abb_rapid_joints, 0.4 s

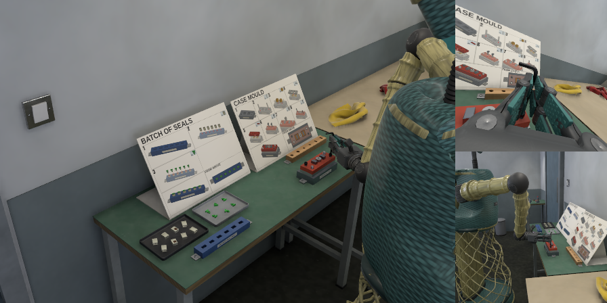R joints 103 24 24 129 -11 110 147, 675 -186 130, 99 -11 0, -11 -99 0, 7. Torso joints 707. Base. Camera -655 904 1058, 78 -37 -50, -43 -90 0
MoveAbsJ [102.7,23.6,23.6,128.9,-10.9,109.7,147.4], vmax, fine, tool0;
g_MoveTo 6.8;
Set_torso [706.6];
Set_base [0.0,0.0,0.0];

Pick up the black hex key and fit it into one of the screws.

MoveAbsJ [102.2,24.3,24.1,128.9,-11.6,109.6,146.5], vmax, fine, tool0;
g_MoveTo 6.5;
